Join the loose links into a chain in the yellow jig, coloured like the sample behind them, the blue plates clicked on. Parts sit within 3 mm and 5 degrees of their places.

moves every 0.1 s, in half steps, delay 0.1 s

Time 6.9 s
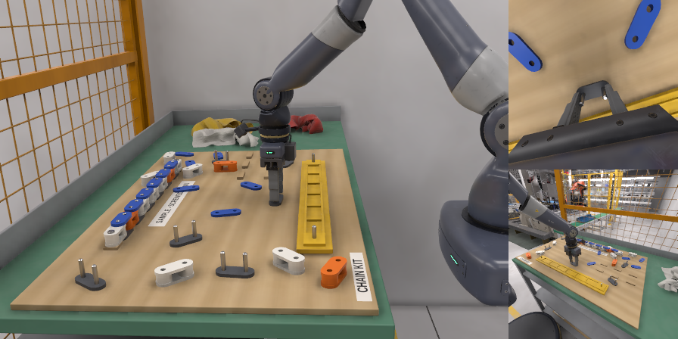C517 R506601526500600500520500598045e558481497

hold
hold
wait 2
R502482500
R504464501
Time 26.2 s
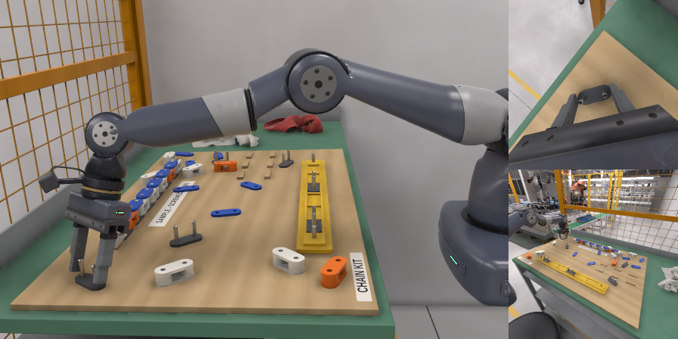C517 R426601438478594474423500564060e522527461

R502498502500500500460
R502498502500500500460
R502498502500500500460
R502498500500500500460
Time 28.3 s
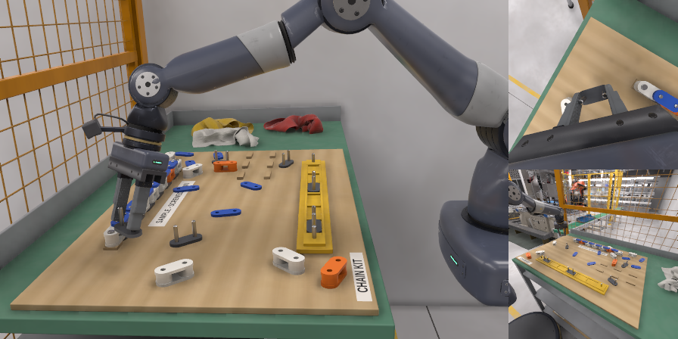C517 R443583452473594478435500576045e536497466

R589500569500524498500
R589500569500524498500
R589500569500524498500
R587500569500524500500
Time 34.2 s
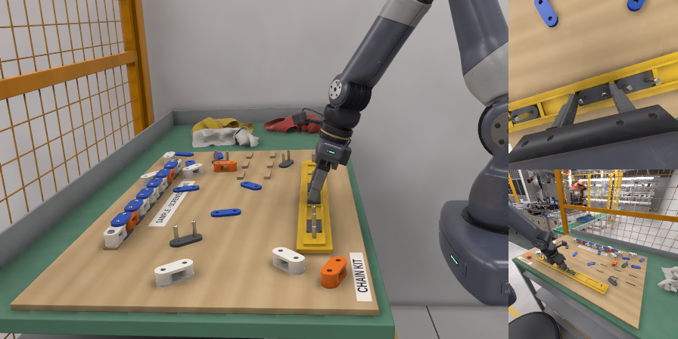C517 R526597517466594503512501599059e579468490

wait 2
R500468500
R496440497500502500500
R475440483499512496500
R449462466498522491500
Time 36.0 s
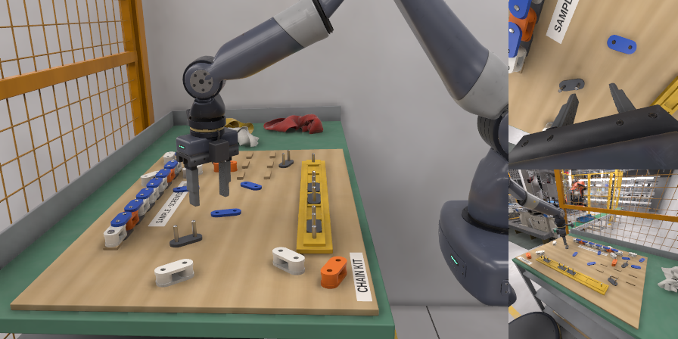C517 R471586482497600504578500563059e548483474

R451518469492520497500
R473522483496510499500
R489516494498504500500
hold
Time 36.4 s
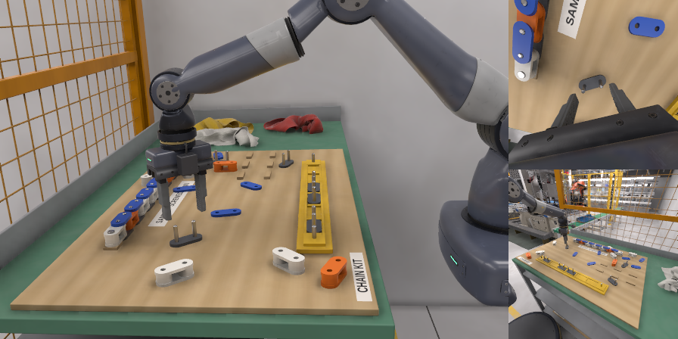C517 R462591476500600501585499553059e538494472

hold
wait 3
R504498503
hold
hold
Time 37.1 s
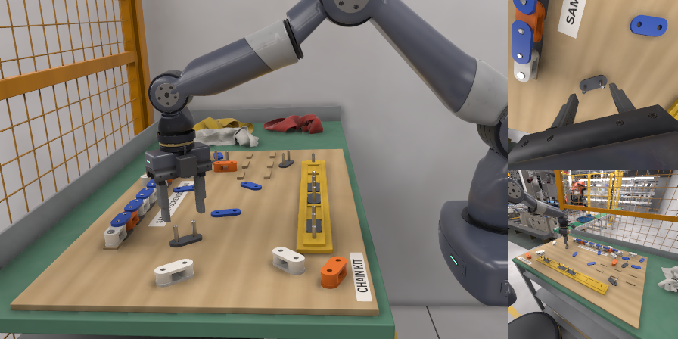C517 R462591476500600500585499553059e538494472

R502498500
hold
R502502500
R502520500
R502538498500498502500
R500544498
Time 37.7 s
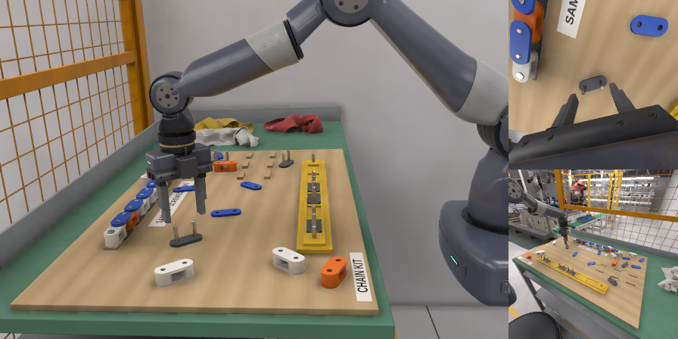C517 R462593476500600500585499553059e537495472

R500538500
R502524500
R502506500500500500500
hold
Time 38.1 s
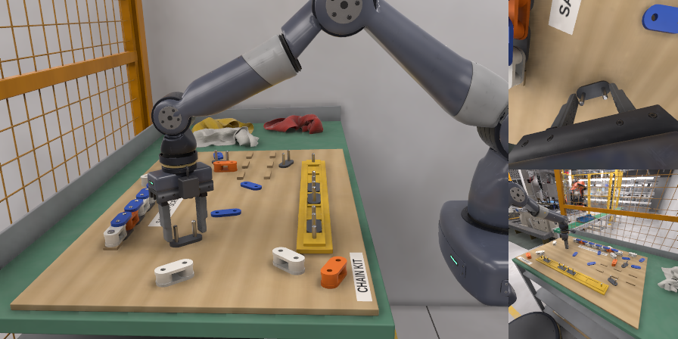C517 R462601476500600500585500553059e535498472

R502498500500500500460
R502498500500500500460
R502498500500500500460
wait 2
R502498502500500500460
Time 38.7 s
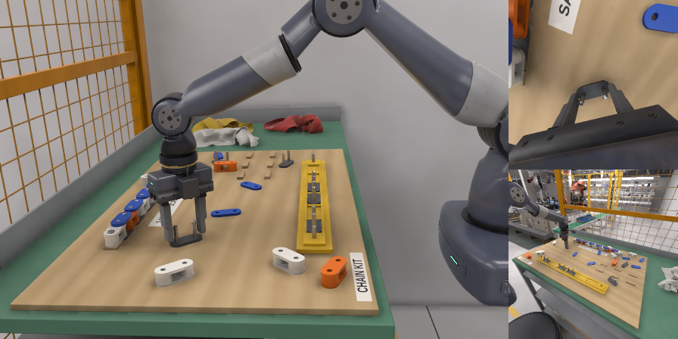C517 R462601476500600500585500553051e535498472

R502498502500500500490
R502498500500500500490
R502498500500500500490
hold
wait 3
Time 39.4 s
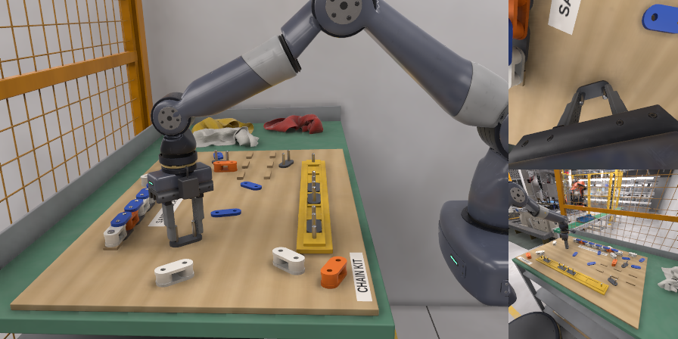C517 R462601476500600500585500553045e535498472

R502478500
R504456501
R504434501
R511426504500498500500
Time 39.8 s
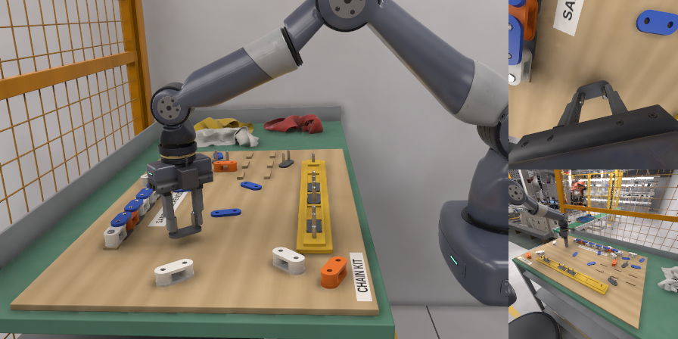C517 R462595476500600500585500553045e536496472

R538438513500486500500
R569458523500472500500
R584480530500466500500
R590492531500464498500
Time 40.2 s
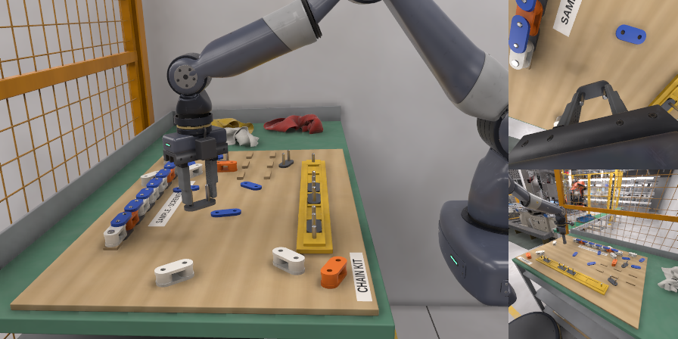C517 R472583479499600500576500565045e545486473

R592498531500464498500
R594500532500464498500
R594500532500464498500
R594498532500464498500
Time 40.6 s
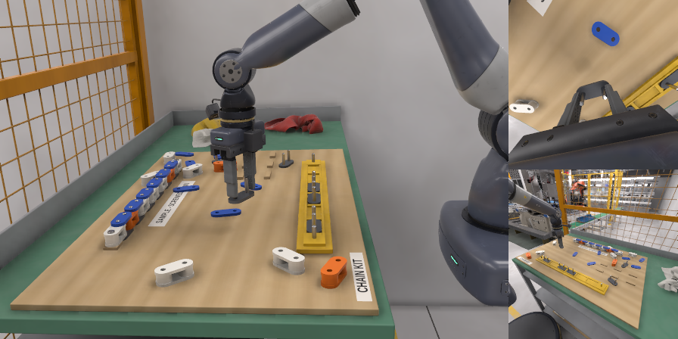C517 R491583486500600500556500583045e558476475

R592498531500464500500
R592500531500464500500
R592502531500464498500
R586508530502466498500
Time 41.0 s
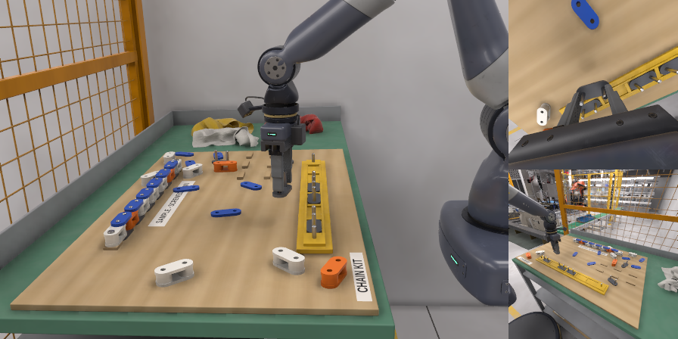C517 R511583493500600500531500595045e571468477

R571524525502472500500
R552540518500478500500
R528546511500488498500
R509540504
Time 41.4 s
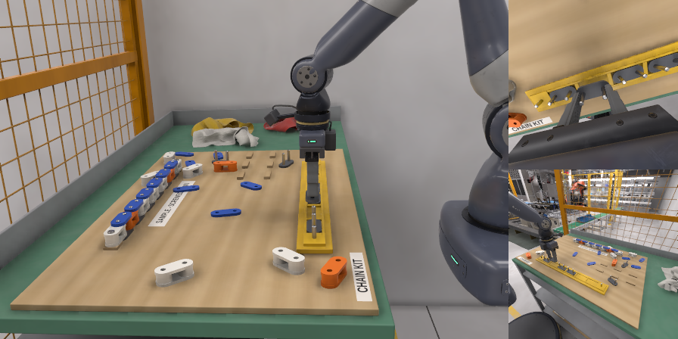C517 R525590497500600500512500599045e578466478

R502524500
hold
hold
R500506500
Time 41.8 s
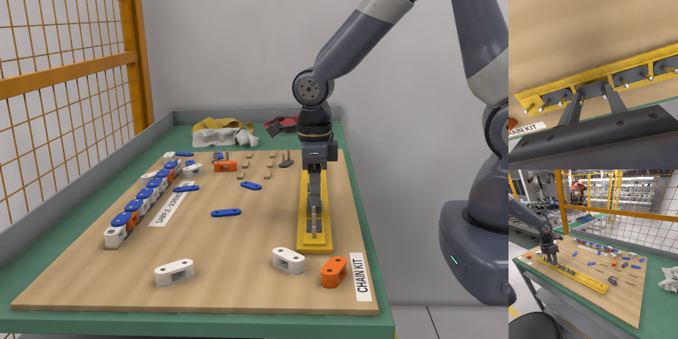C517 R526594498500600501512499599045e574467480

R498514500
R498512500
R498506500
R500502500
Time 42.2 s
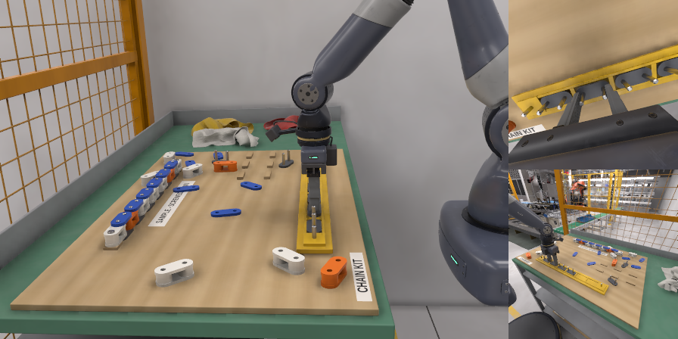C517 R525596497500600501512499599045e572468481

hold
R502504500
R502506502
hold
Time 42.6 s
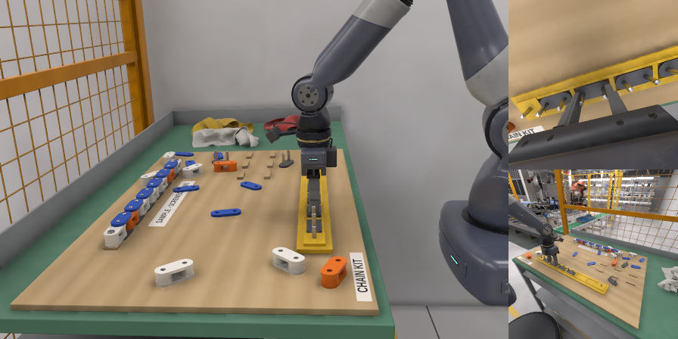C517 R525597497500600501512499599045e571469481

hold
hold
R500500500500502500515
hold
hold
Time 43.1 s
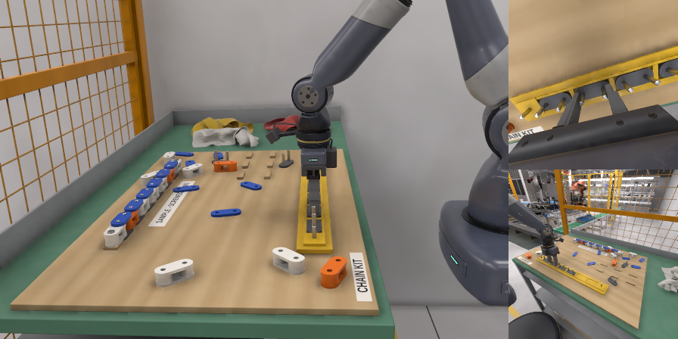C517 R525597498500600500512500599050e571469481

R502500500
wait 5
R500500500
hold
hold
hold
R500470498
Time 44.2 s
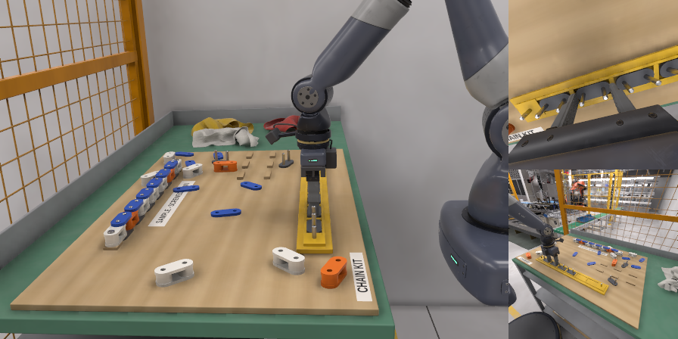C517 R525598498500600500512500599060e571469481

R498442502
R485444514500508500500
R466462528500520500500
R450480538500526500500
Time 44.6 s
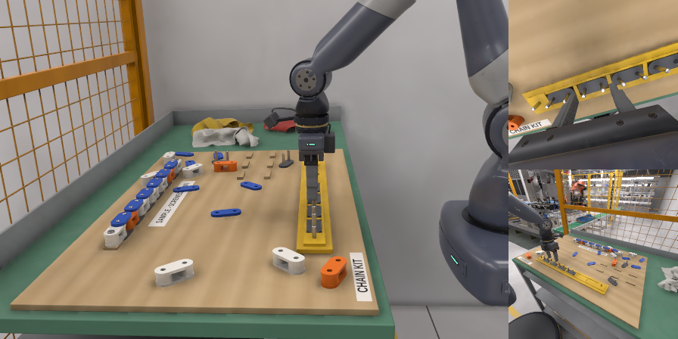C517 R523589499500600501515499599060e576466479

R443492542500530500500
R448498541500528500500
R455498536500524502500
R464498528500520502500
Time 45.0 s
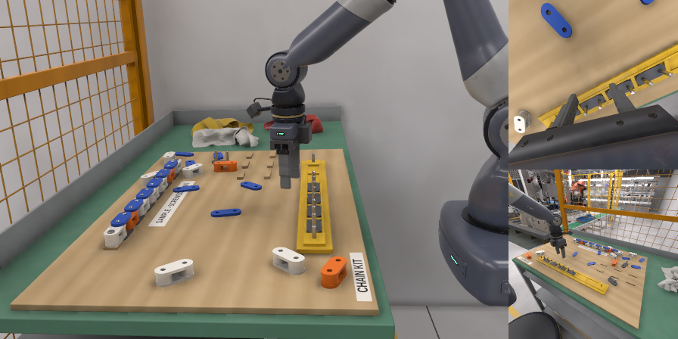C517 R512586507501600500535499594060e570470483

R478500518500512500500
R490500510500506500500
hold
R500498500
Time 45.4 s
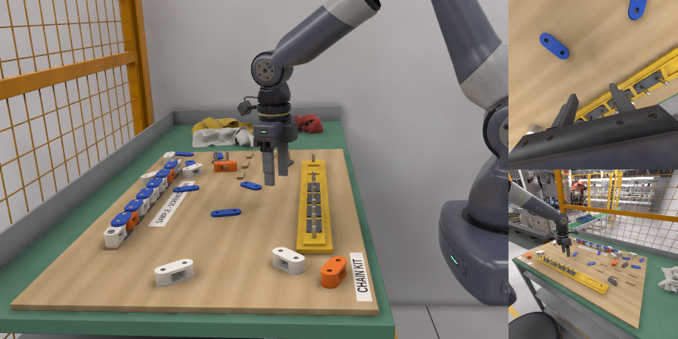C517 R506586512500600500544500590060e566472486

hold
hold
B500494500
B500485500
B500474500
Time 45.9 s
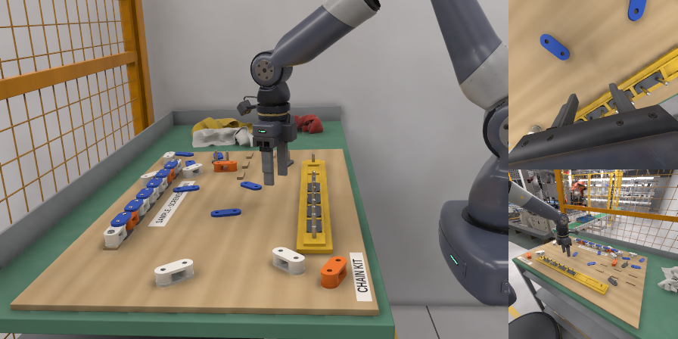C517 R506586512500600500544500590060e566473487

B500463500
B500454500
B500447499
B500441499
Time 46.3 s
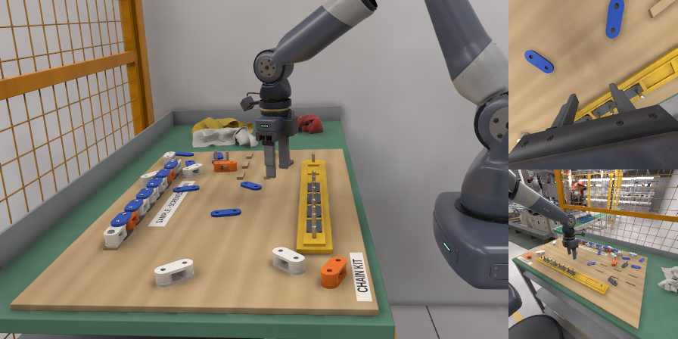C517 R508586527500600500544500590060e568472501

B500436500
B500434500
B500432499
B500434499
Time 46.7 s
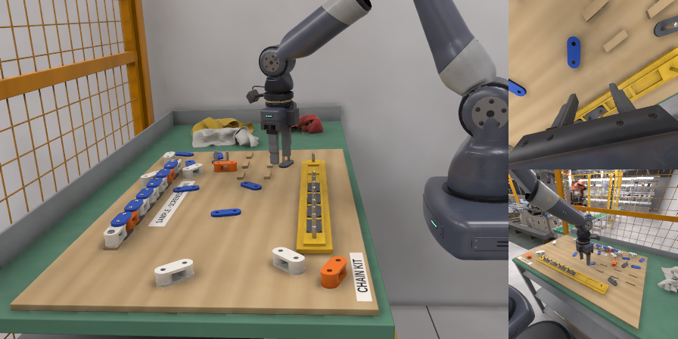C517 R511586554500600500544500590060e571472529

B500436500
B500442500
B500448499
B500457499
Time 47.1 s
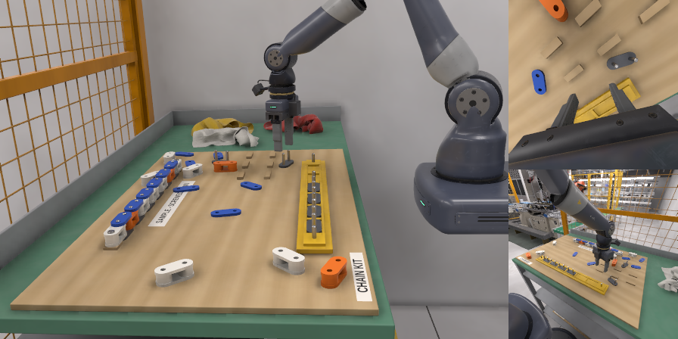C517 R514586582500600500545500590060e574472556

B500465500
B500476500
B500486500
hold
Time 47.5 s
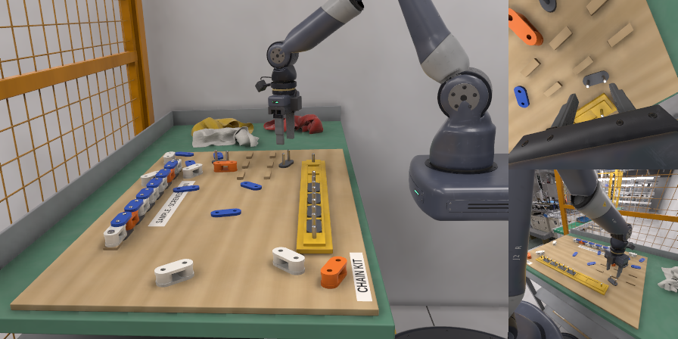C517 R516586598500600500545500589060e576472571

hold
hold
hold
hold
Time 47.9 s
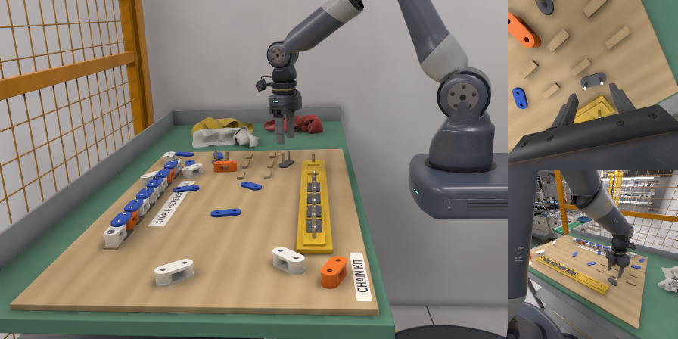C517 R516586598500600500545500589060e576472572

R502516500
R502534500500498500500
R500550502
R500554502
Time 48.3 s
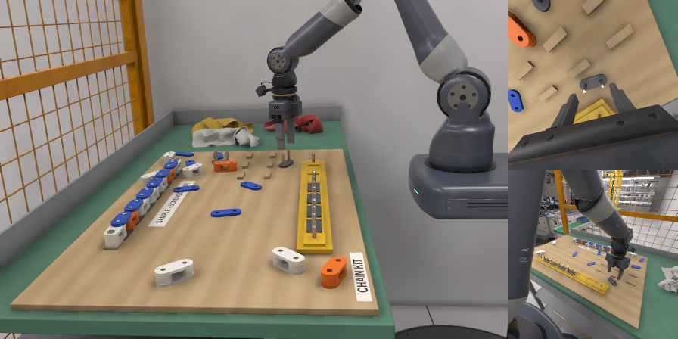C517 R516591598500600500544500590060e574474573

R502548500
R502534500
R500518500
hold
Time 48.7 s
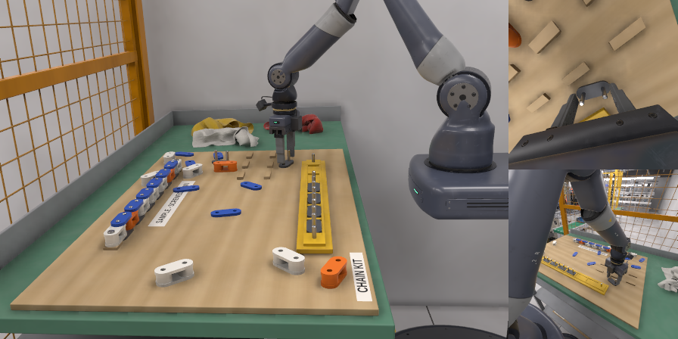C517 R516601599500600500544500590060e569478576

hold
R502498500500500502460
R502498500500500502460
R502498500500500500460
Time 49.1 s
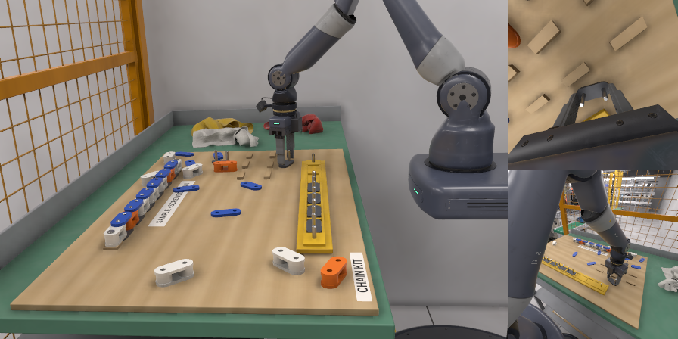C517 R516601599500600500544500590051e568478576

R502498500500500500460
R502500500500500500490
R502498500500500500490
R502498498500500500490
hold
R500500500
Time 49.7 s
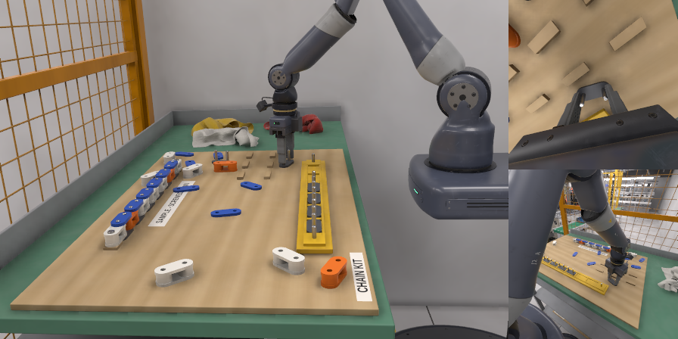C517 R516601599500600500544500590045e568478576

hold
hold
R502480500
R502458500
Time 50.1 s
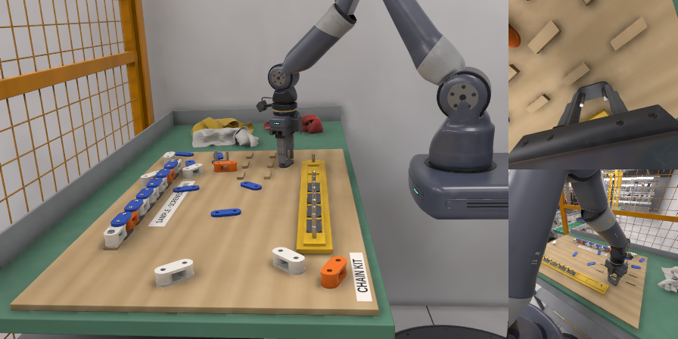C517 R516601599500600500544500590045e568478576

R505442497500498500500
R508440489500496500500
R525450464500486500500
R544466437500476500500
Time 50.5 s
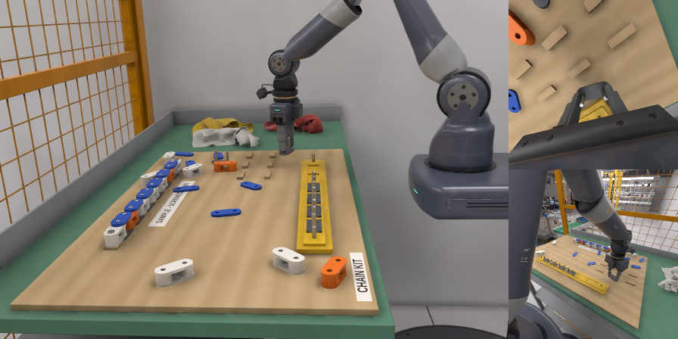C517 R517590598500600500543500590045e574473573

R553484422500470500500
R556500417500468500500
R550516426498472500500
R542528439498476500500
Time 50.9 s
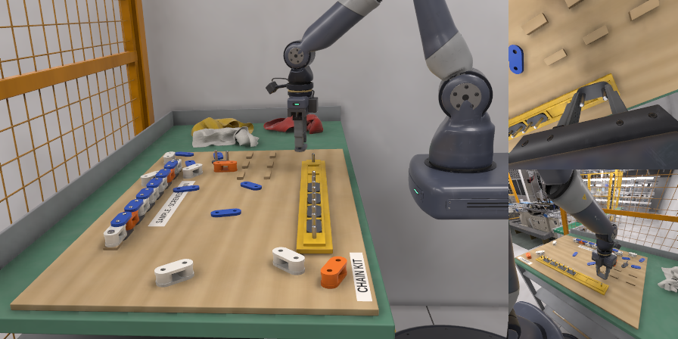C517 R527586582499600501523500597045e585467564

R525536464498486500500
R511536486500494500500
R502522498
hold
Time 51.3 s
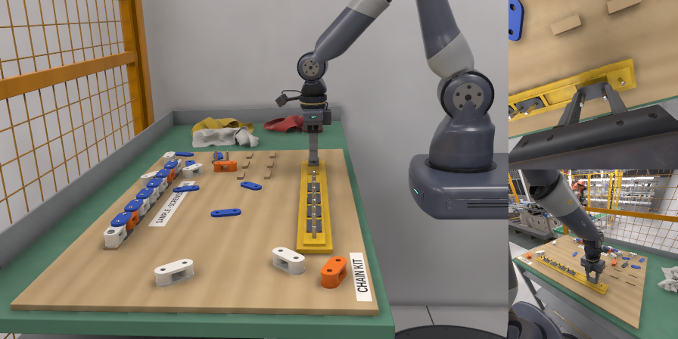C517 R533593573499600500511500599045e584467562

hold
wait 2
R500506500
R498512498
R500510498
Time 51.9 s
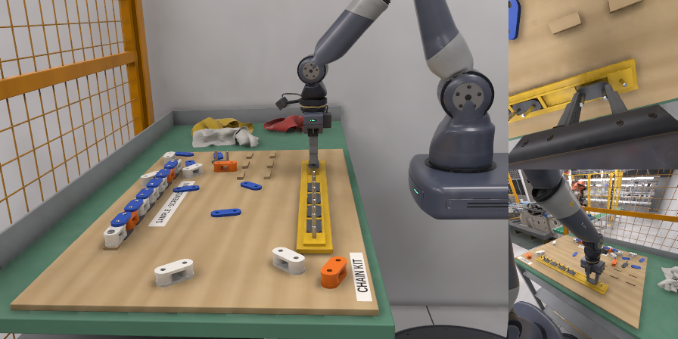C517 R533594573499600500511500599045e583467562

R502506500
hold
R500502500
R500504500
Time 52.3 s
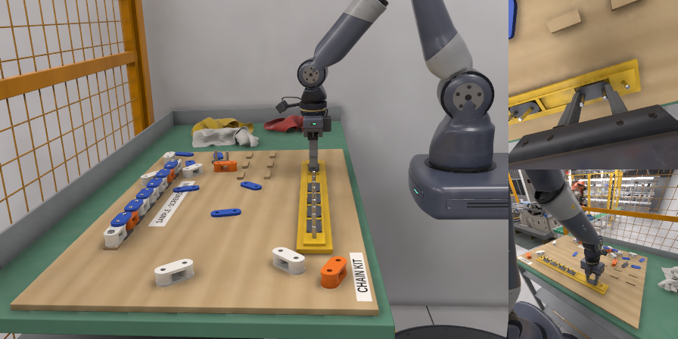C517 R533596573500600500511500599045e581468562

R500506500
R500508500
hold
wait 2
R502498500500500500515
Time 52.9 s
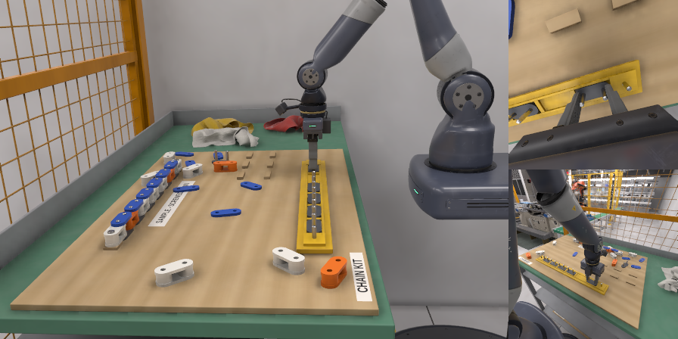C517 R533597573500600500511500599045e580469562

hold
hold
hold
hold
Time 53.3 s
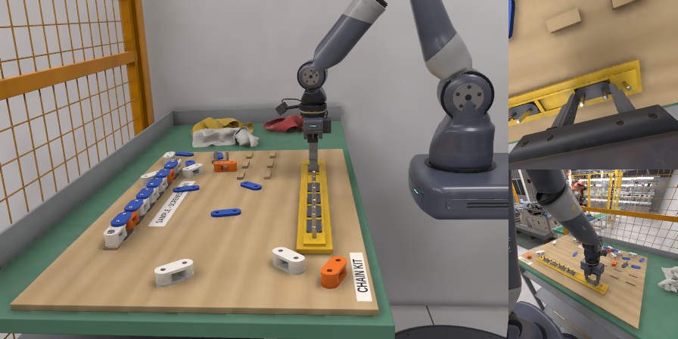C517 R533597573500600500511500599060e580468562

hold
R502470500
R497444504500498500500
R481444513500488500500
R463462524500478500500
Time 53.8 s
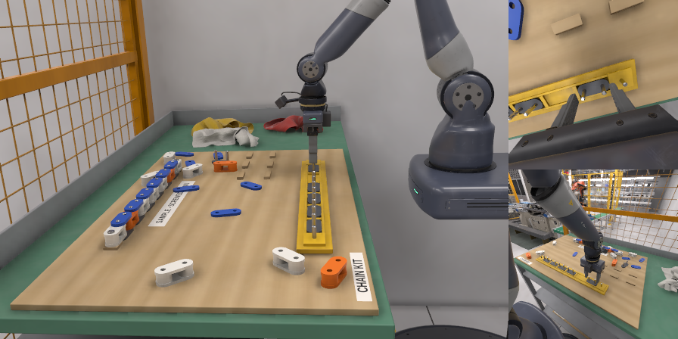C517 R532591573499600500511500599060e585466561

R445478533500470500500
R439492535500466500500
R438500537500466500500
R436498539500464500500
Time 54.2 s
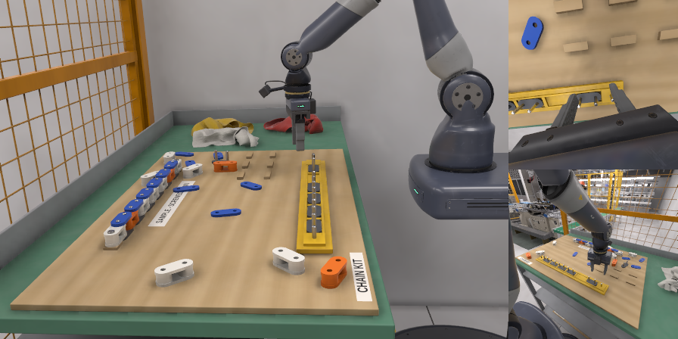C517 R522586579500600500490500599060e581468564

R436498537500464500500
R438500537500464500500
R438500539502464500500
R436498539502464500500
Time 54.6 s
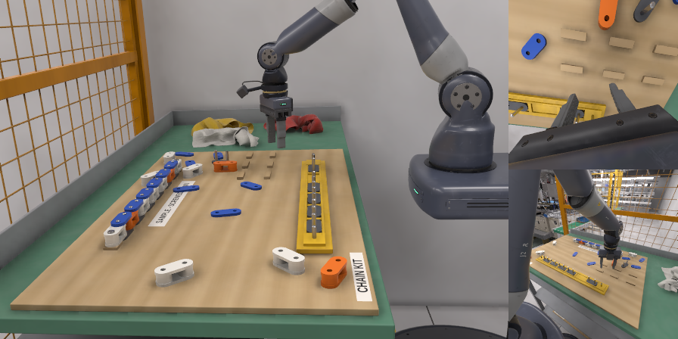C517 R508586588500600499464501593060e571474568

R436498537500466500500
R436498539500466500500
R436498539502464502500
R436498537502464502500
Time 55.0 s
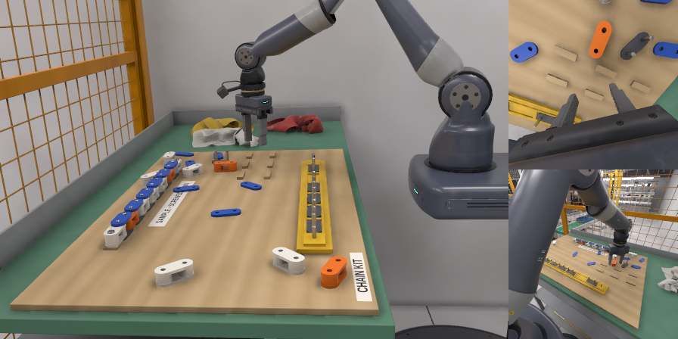C517 R493586596501600499440501580060e562482573

R438498537500464500500
R441500536500466500500
R443504534500468502500
R448510531502470502500
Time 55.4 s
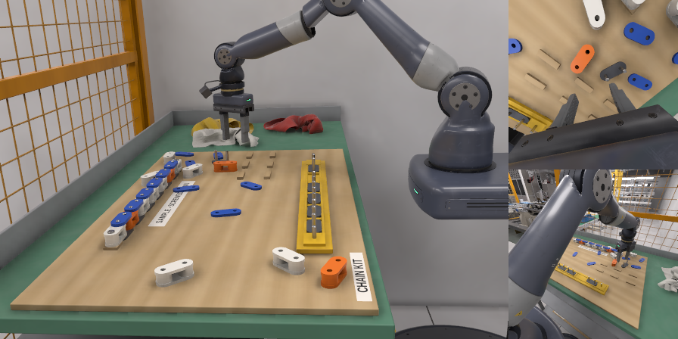C517 R479586604501600499421501561060e553493578

R463518524502478500500
R479524512500488500500
R491516506500494502500
R498504502
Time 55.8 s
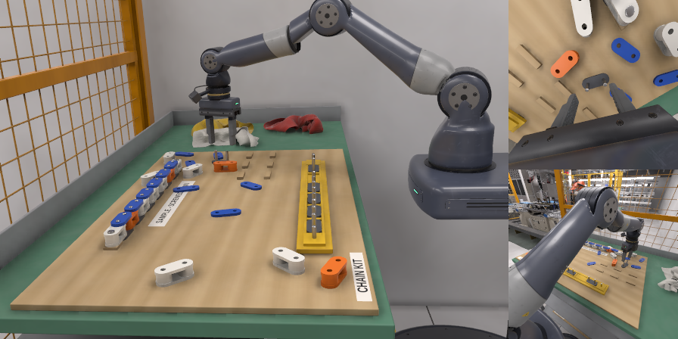C517 R471590609501600500412501547060e546504581

hold
hold
hold
hold
R500520502
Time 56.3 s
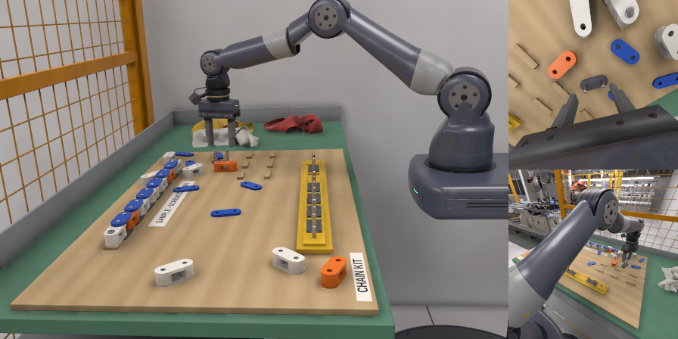C517 R470591609500600500411500546060e546504581

R498540502
R500548502
R502540500
R502522500
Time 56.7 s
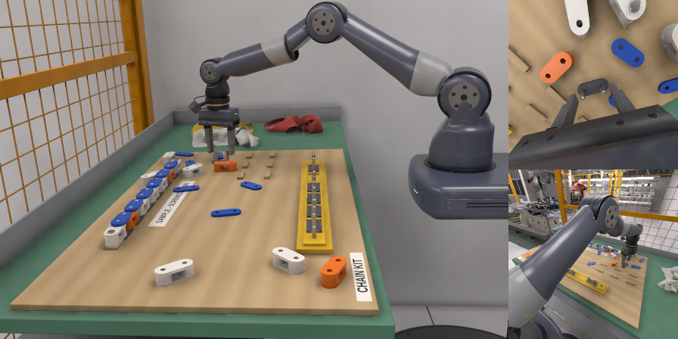C517 R470598610500600500411500546060e544508582

hold
hold
R502498500500502500460
R502498500500502500460
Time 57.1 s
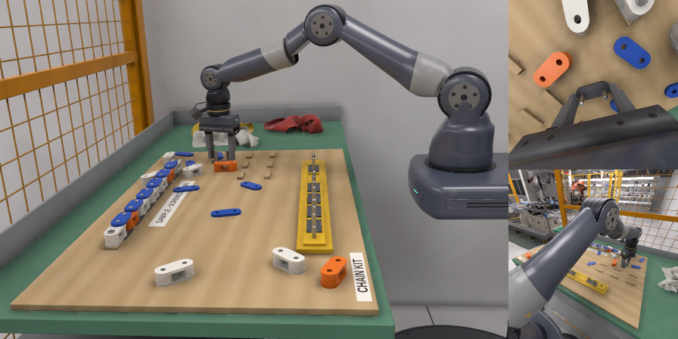C517 R470601610500600500411500546060e544509582

R502500500500500500460
R502498498500500500460
R500498498500500500490
R500498500500500500490
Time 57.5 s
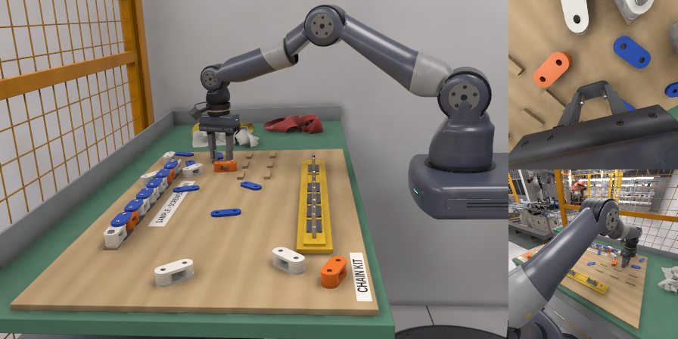C517 R470601610500600500412500547045e543509582

R502500500500500500490
hold
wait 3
R502480500
R502458500
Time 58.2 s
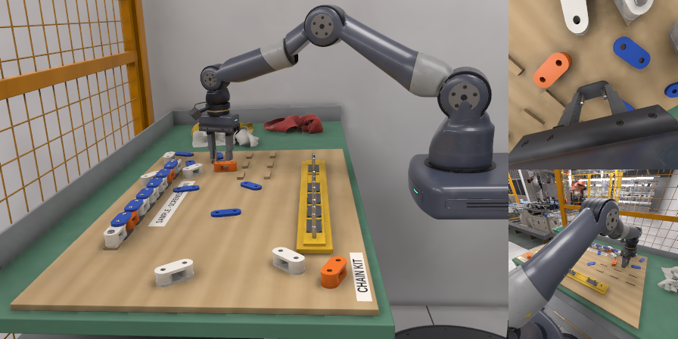C517 R470601610500600500412500547044e543509582

R502438500
R507432497
R524438480500512500500
R544452461500524500500
